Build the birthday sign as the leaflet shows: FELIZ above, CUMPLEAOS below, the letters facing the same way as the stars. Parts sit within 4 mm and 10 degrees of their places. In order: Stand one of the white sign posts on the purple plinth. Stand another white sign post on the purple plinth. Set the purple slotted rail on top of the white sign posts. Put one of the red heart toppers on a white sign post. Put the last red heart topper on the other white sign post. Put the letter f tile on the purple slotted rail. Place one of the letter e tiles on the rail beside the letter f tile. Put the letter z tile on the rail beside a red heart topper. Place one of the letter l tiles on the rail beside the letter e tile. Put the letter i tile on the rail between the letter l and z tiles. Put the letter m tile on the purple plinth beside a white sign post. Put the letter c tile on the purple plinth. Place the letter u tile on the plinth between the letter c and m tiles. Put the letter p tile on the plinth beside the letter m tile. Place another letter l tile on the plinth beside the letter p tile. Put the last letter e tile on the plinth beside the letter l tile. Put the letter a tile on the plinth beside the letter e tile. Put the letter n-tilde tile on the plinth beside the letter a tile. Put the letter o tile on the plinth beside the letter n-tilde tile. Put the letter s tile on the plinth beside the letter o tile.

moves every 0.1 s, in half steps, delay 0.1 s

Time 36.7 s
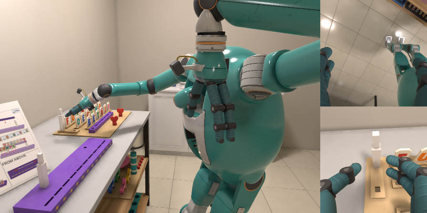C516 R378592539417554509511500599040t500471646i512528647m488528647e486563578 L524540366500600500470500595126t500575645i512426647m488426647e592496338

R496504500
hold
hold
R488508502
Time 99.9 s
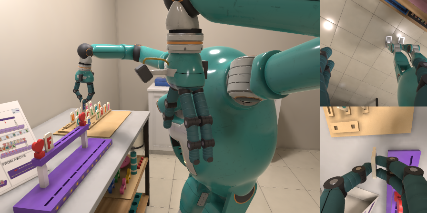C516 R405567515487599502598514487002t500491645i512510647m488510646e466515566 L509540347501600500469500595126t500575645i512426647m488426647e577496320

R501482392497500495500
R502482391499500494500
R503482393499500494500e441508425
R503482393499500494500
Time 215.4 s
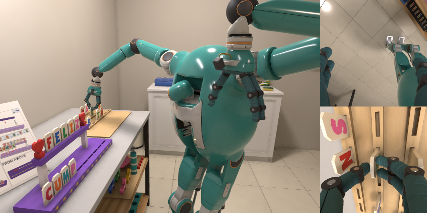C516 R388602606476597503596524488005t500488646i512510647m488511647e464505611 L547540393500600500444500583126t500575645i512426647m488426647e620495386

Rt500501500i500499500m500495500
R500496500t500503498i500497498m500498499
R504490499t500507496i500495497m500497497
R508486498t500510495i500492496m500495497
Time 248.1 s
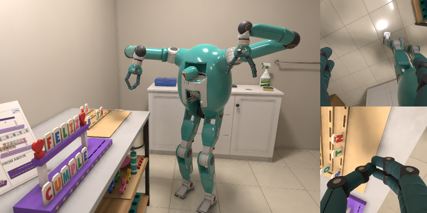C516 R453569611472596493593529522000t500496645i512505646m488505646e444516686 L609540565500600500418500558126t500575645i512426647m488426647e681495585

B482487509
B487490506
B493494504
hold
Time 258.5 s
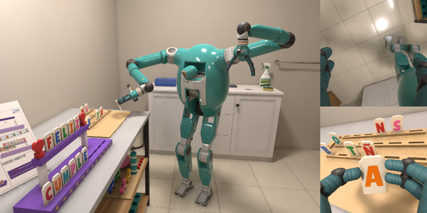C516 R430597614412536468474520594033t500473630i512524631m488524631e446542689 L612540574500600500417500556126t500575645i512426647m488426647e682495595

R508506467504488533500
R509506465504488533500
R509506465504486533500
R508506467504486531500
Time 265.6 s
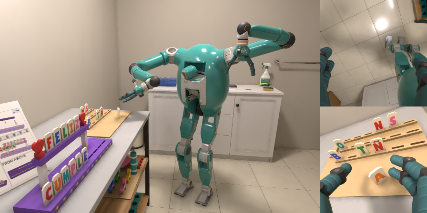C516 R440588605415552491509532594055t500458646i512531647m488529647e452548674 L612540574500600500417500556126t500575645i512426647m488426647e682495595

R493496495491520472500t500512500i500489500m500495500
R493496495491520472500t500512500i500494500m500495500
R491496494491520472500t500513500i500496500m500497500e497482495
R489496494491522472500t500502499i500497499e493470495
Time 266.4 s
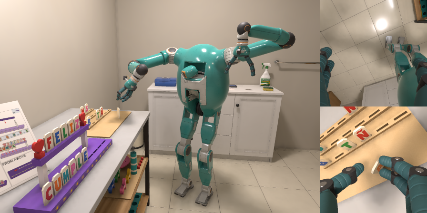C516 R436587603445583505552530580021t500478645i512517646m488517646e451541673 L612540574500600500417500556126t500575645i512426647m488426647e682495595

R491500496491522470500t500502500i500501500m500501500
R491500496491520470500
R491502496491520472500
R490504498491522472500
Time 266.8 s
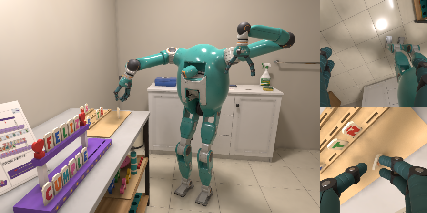C516 R435587602465594506570521568019t500481645i512517646m488517646e451541672 L612540574500600500417500556126t500575645i512426647m488426647e682495595

R492504499491522472500
R492506499491520472500
R494508499491520472500
R496508499491520474500
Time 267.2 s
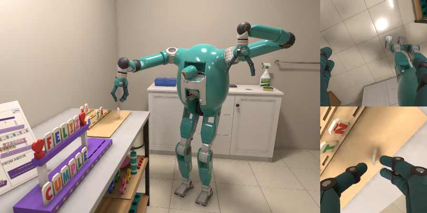C516 R433588601487599503583509555019t500481645i512518646m488518646e451542672 L612540574500600500417500556126t500575645i512426647m488426647e682495595

R496510499494516478500
R498518502496508487500
R500520500
R500512500
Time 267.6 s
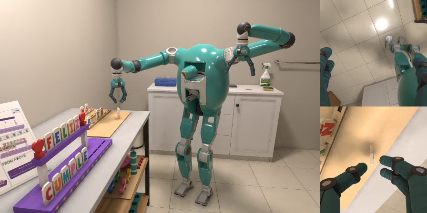C516 R433591601501600500589500546019t500481645i512518646m488518646e451544673 L612540574500600500417500556126t500575645i512426647m488426647e682495595

R500504500
hold
hold
R496510497
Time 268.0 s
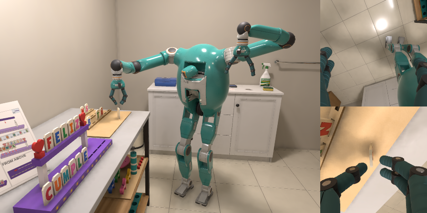C516 R433592601500600500588500547019t500481645i512518646m488518646e452544673 L612540574500600500417500556126t500575645i512426647m488426647e682495595

R495520495
R495530495
R496532497
R498530500
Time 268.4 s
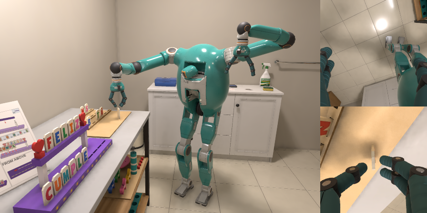C516 R432598600500600500589500547019t500481645i512518646m488518646e453546672 L612540574500600500417500556126t500575645i512426647m488426647e682495595

R500524500
hold
R500504500
hold
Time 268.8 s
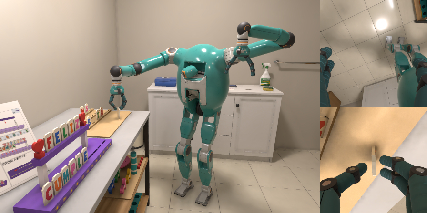C516 R432601600500600500588500547019t500481645i512518646m488518646e453547672 L612540574500600500417500556126t500575645i512426647m488426647e682495595

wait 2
R502504500t500504500i500497500m500496500
R502506500500502500500t500505500i500496500
Ri500496500m500496500
Rt500505500i500496500m500495500
Rt500505500i500496500
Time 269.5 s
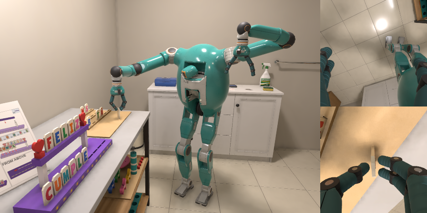C516 R432602600500600500589500546011t500486645i512514646m488514646e453548672 L612540574500600500417500556126t500575645i512426647m488426647e682495595

Rt500505500i500496500m500495500
Rt500505500i500496500m500495500
Rt500499500i500495500m500495500
R500496502t500502499i500499499m500498499
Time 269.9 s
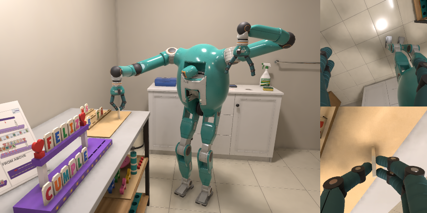C516 R432601600500600500589500546003t500490646i512511647m488510647e453548672 L612540574500600500417500556126t500575645i512426647m488426647e682495595

R500492502t500506497i500497498m500497498
R500488500t500511495i500496497m500496497
R500484498i500495498
R500480498i500494498m500494498
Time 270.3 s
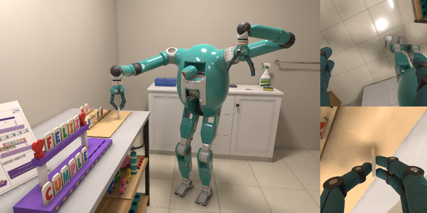C516 R432600601500600500589500546002t500491645i512510646m488510646e453547672 L612540574500600500417500556126t500575645i512426647m488426647e682495595

R500476500t500507497
R507470497500500502500
R518468491m500493497
R544472480499502504500
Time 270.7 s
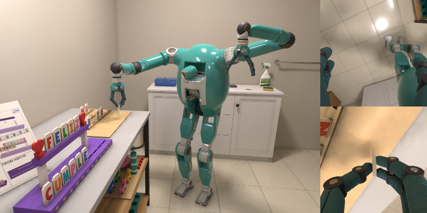C516 R433594600499600500589501546002t500491645i512510646m488510647e452545672 L611540574500600500417500556126t500575645i512426647m488426647e682495595

R573480471499504506500
R593486462497506507500
R599488460497506507500
R602490456497506507500e524498460
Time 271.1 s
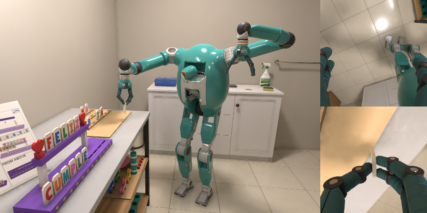C516 R449590593495600498590506543001t500491645i512510646m488509646e456546667 L612540574500600500417500556126t500575645i512426647m488426647e682495595

R602490456497506507500e525486456
R602490456497506507500e527480452
R601492458497506506500e532478449
R593492460497504506500
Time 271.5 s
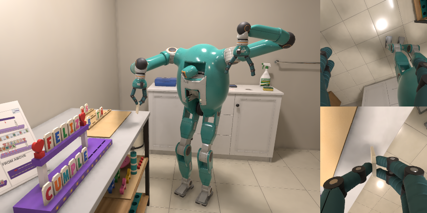C516 R471588584489599496592512538001t500491645i512510646m488509646e462543656 L612540574500600500417500556126t500575645i512426647m488426647e682495595

R584492465497504506500
R564494475499504504500e531488463
R542496483500502502500e517478475
R520498492e506484489
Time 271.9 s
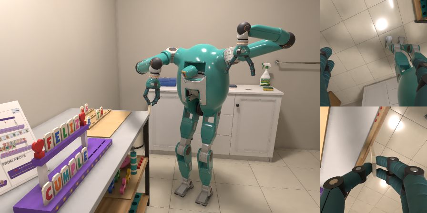C516 R488586577485599495592516536001t500491645i512510646m488509646e468540648 L612540574500600500417500556126t500575645i512426647m488426647e682495595

R507500497498500500500
hold
hold
hold
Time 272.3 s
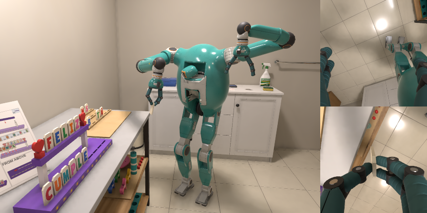C516 R489586577485599494592516535001t500491645i512510646m488509646e468539648 L612540574500600500417500556126t500575645i512426647m488426647e682495595

B503502499
B507505497
B512509494
B517513491
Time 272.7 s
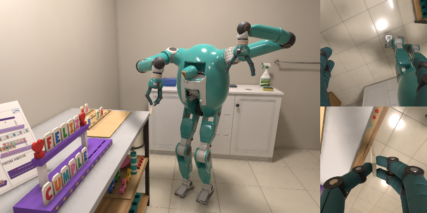C516 R488586574485599494592516534001t500491645i512510646m488509646e468539646 L611540571500600500418500557126t500575645i512426647m488426647e681495591

B522517489
B527520487
B531523485
B535526483
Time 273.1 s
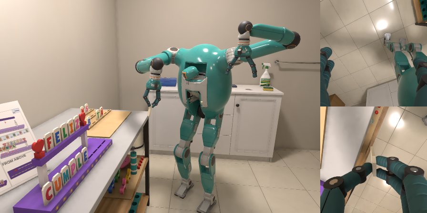C516 R485586564485599494594516531001t500491645i512510646m488509646e468539636 L607540556500600500420500560126t500575645i512426647m488426647e679495573

B538528481
B541530480
B544532479
B547534477
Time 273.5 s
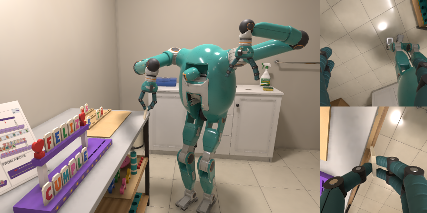C516 R479586547484599495595516525001t500491645i512510646m488509646e466539620 L601540532500600500423500564126t500575645i512426647m488426647e673495545

B549536476
B551537475
B551537475
B551537475
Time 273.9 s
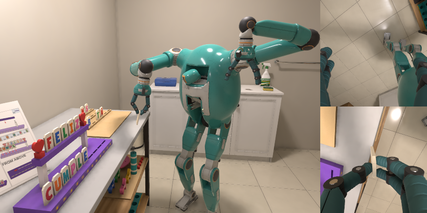C516 R470586528484599497597516518001t500491645i512510646m488509646e463539602 L590540503500600500429500570126t500575645i512426647m488426647e663495511

B551538475
B551537475
B550536476
B548535477
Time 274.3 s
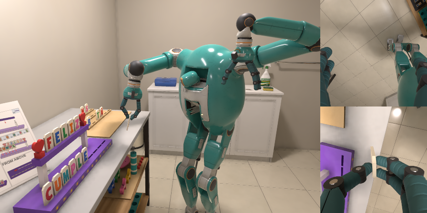C516 R460586509484599498598516511001t500491645i512510646m488509646e458539583 L578540475500600500434500575126t500575645i512426647m488426647e651495477

B546534477
B544532478
B541530480
B537527482
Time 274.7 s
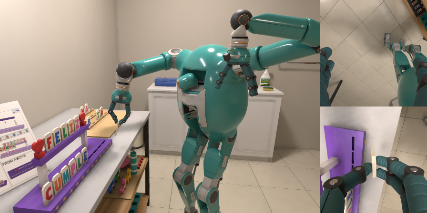C516 R450586493484599499599516504001t500491645i512510646m488509646e453539567 L565540451500600500439500579126t500575645i512426647m488426647e638495449

B533525484
B529522486
B525518488
B521515490
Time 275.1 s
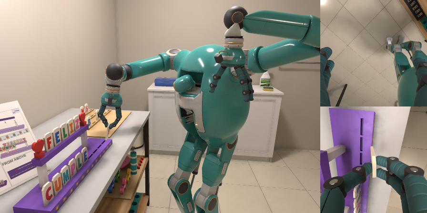C516 R442586482484599500599516500001t500491645i512510646m488509646e448539556 L556540436500600500443500582126t500575645i512426647m488426647e629495430

B516512492
B510508495
B505504497
hold
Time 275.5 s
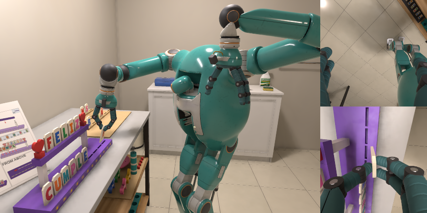C516 R439586478484599500599516498001t500491645i512510646m488509646e447539552 L552540430500600501444500583126t500575645i512426647m488426647e625495423

hold
hold
hold
hold
